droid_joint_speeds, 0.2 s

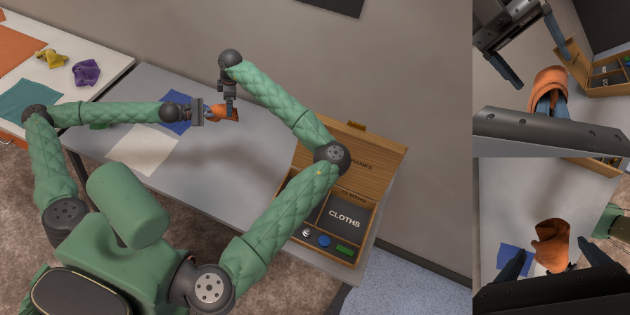R joints 103 22 -85 91 -78 99 -47, 782 39 1164, 0 0 -100, -89 -46 0, 100. L joints 83 56 -86 119 -160 0 -160, 770 63 1122, 46 -89 0, -63 -33 -70, 7. Torso joints 623. Base. Camera -274 -430 2258, 59 23 -78, 41 -91 4

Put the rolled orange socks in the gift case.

[-0.07, 0.02, -0.03, 0.05, -0.06, -0.06, 0.01, 0.09, 0.00, 0.00, 0.00, 0.00, 0.00, 0.00, 0.00, 0.95, 0.000, 0.000, 0.000, 0.00]
